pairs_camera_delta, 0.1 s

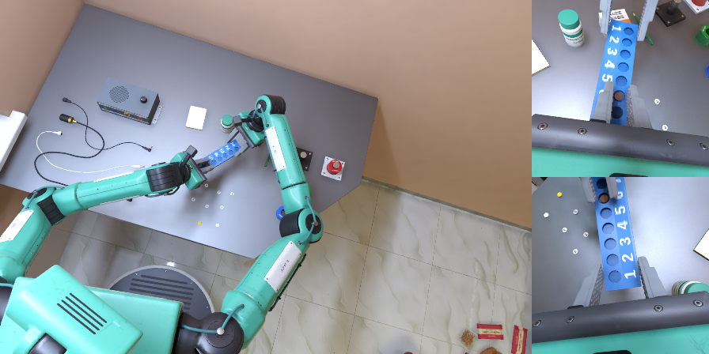R -106 -100 1366, -58 53 62, -57 -81 15, 45. L -187 -39 1329, 49 -20 85, 58 80 -15, 18. Camera 1413, 14 -28 -95

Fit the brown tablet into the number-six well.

R: position x=+0 y=+0 z=+0 rotation rx=-0.1 ry=-0.1 rz=+0.0 grip=-10 | L: position x=+0 y=+0 z=-1 grip=+8
